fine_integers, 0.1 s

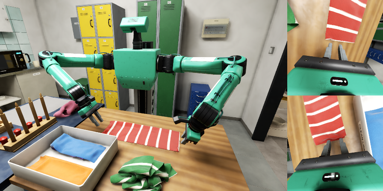R 502 -99 73, -7 51 -86, 99 -4 -11, 30. L 516 380 68, -33 -29 -90, -94 -1 35, 22. Base. Camera 1081 338 516, -89 -25 -38, -27 96 0
50186,-9880,7266,-19575,-18190,-4205,2963,51642,38020,6776,19635,-18408,-639,2185,0,0,0

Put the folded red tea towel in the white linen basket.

50185,-9373,9444,-20681,-18009,-3178,2963,50689,37446,8790,20759,-17999,-845,2185,15,1,-3
